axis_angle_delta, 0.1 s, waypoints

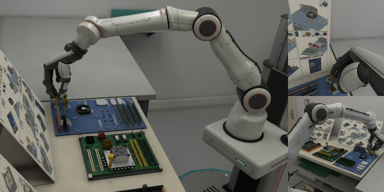R 686 -445 69, 13 23 -96, 44 -88 -16, 7, tips 22 52 176, 34 82 178, 9 79 178, -15 61 79, -31 60 72. Base. Camera 1210 690 791, -56 -66 -49, -80 60 11

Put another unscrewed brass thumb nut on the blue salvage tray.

position: 0.3 0.5 -0.2; rotation: -0.80 0.60 -0.01 6.4; gripper: 0.0; thumb: 0.1 1.4 -0.4; index: -0.2 -0.8 -0.2; middle: 0.0 -0.6 -0.3; ring: 0.0 0.0 0.0; little: 0.1 -0.1 0.1
base: -0.1 0.0 0.0
